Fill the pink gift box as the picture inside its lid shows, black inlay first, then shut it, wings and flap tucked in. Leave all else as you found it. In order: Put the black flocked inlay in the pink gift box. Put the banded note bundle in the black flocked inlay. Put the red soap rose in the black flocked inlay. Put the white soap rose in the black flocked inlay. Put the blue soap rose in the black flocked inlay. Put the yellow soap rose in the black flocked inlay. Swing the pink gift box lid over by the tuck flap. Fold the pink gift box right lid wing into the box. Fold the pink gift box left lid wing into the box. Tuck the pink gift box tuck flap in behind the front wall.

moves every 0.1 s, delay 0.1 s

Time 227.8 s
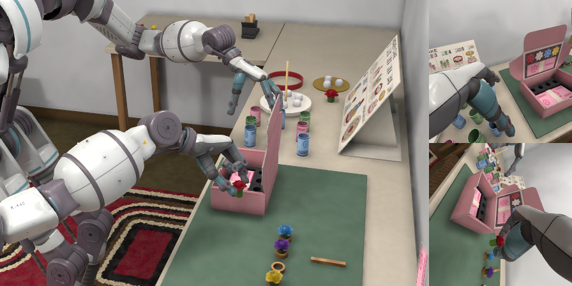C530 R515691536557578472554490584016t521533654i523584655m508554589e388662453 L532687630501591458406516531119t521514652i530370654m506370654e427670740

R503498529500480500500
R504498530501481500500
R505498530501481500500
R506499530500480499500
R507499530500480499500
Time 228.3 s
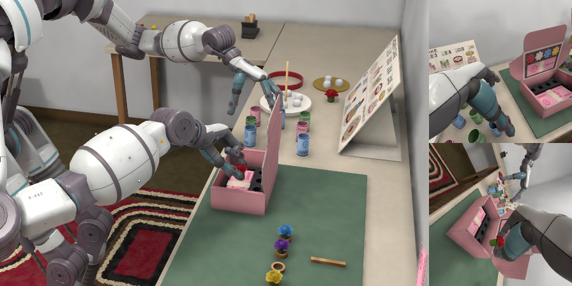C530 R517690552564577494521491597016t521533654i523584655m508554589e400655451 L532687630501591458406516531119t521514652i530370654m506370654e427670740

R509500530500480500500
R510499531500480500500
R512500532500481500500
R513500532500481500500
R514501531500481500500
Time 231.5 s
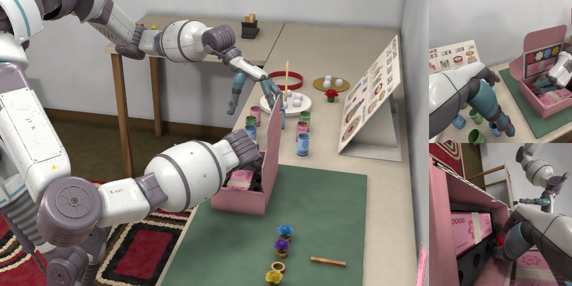C530 R534712583559574533463487592016t521533654i523584655m508554589e429664471 L532687630501591458406516531119t521514652i530370654m506370654e427670740

Ri500501500
Rt500499500
Rt500499500i500501499
Rt500498500i500502500
Rt500497500i499503500
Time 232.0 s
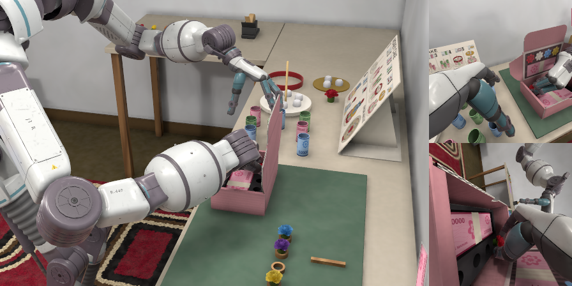C530 R534712583559574533463487592018t521532654i523586655m508554589e429664471 L532687630501591458406516531119t521514652i530370654m506370654e427670740

Rt500496500m500500501
Rm500500502
Rm500500503
hold
Ri500499500
R501499500
hold
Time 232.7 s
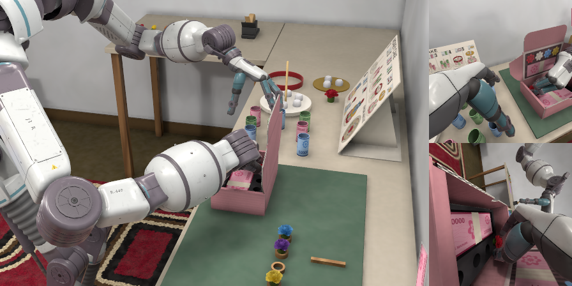C530 R534712583559574533463487592023t521527654i522589655m508554592e429664471 L532687630501591458406516531119t521514652i530370654m506370654e427670740

R500500500
Rm500501501
hold
R499495499t500497500i499503500
R496487498
R492477496i500502500
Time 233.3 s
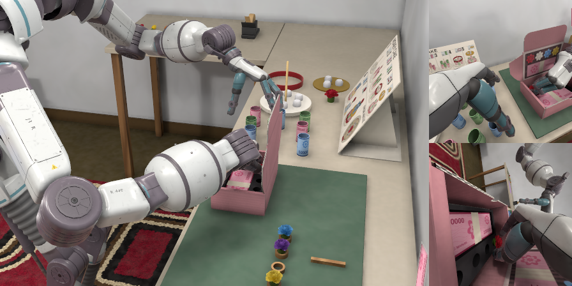C530 R534710583559574533464487592026t521526654i522590655m508555593e429663470 L532687630501591458406516531119t521514652i530370654m506370654e427670740

R488468496
R485468489500504501500e490482479
R483477477501511502500e478482472
R483486467502516502500e468485470
R484493463502518502500
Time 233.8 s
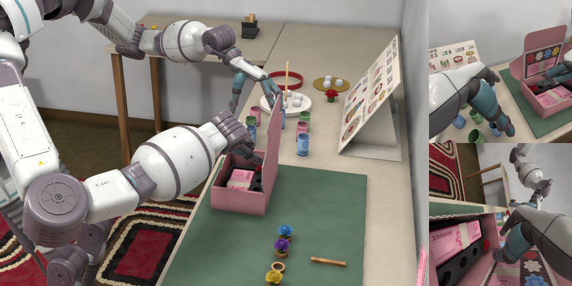C530 R528697577561574528471487595028t521525654i522591655m508555593e423656461 L532687630501591458406516531119t521514652i530370654m506370654e427670740

R486496463502518502500
R487498464502518502500
R488498464501519502500
R489499464501519502500
R491500464501519502500
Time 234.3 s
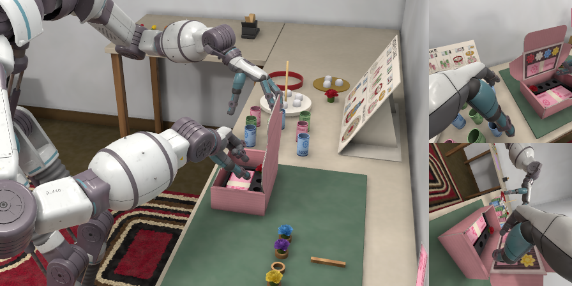C530 R520694556564576509506484598028t521525654i522591655m508555593e403651449 L532687630501591458406516531119t521514652i530370654m506370654e427670740

R492501464501519502500
R493501464501519502500
R494501464501519502500
R495502464501519502500
R496502464501519502500
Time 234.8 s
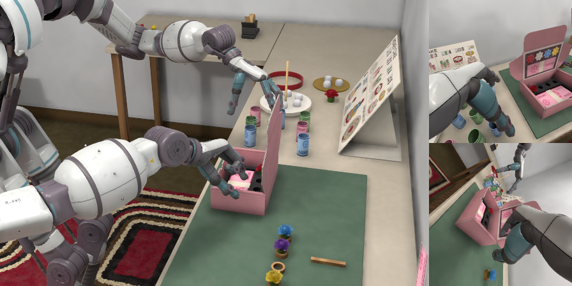C530 R515695535560579489540482590028t521525654i522591655m508555593e386654447 L532687630501591458406516531119t521514652i530370654m506370654e427670740

R498503465501519502500
R499503465501519502500
R500504465501520502500
R501504466500520503500
R502505466500519503500
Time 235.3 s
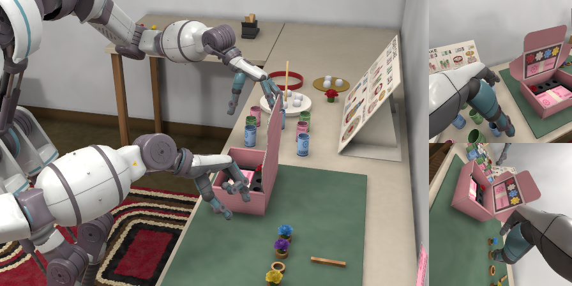C530 R513696515550582471570482569028t521525654i522591655m508555593e375658449 L532687630501591458406516531119t521514652i530370654m506370654e427670740

R503504466501519502500
R505505467501519502500
R506506467500519503500
R508506468500520503500
R510506469501520503500
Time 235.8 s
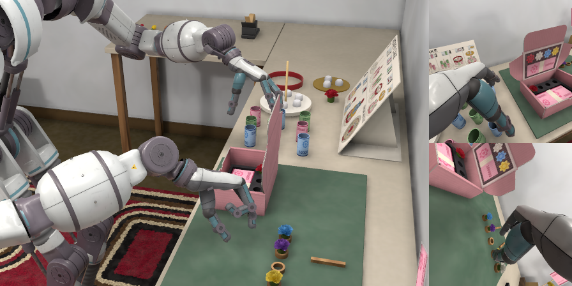C530 R514698496533585458590485540028t521525654i522591655m508555593e373665453 L532687630501591458406516531119t521514652i530370654m506370654e427670740

R511506470501519503500e516514512
R513506469500519502500e519513512
R515507470500519502500
R517508472501519503500
R516506476501516503500
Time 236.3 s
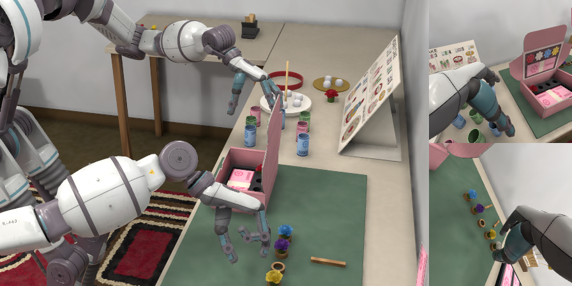C530 R520702477511587451599488501028t521525654i522591655m508555593e384674462 L532687630501591458406516531119t521514652i530370654m506370654e427670740

R513505482500513502500
R509504489500508501500
R504502496500503501500
hold
hold
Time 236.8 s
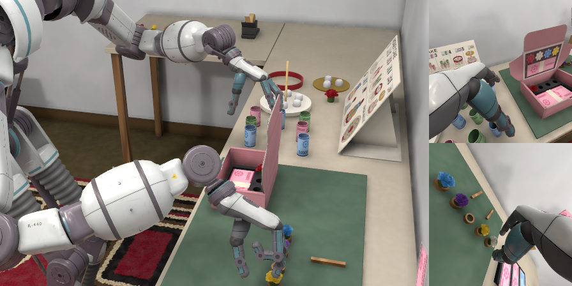C530 R524703469500587452598491484028t521525654i522591655m508555593e391676465 L532687630501591458406516531119t521514652i530370654m506370654e427670740

hold
hold
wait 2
R508506496
R515512491501500501500
R514516489
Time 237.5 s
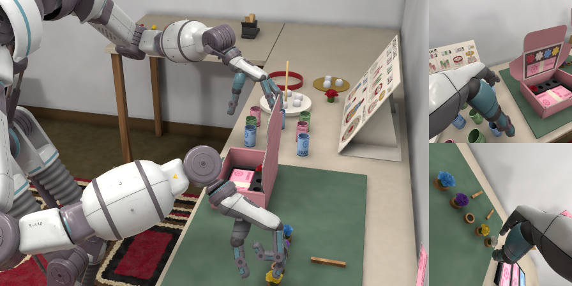C530 R526705468500587451598491485028t521525654i522591655m508555593e393677466 L532687630501591458406516531119t521514652i530370654m506370654e427670740

R509517490
R503516492500500500500
R500513494
R500508496
hold
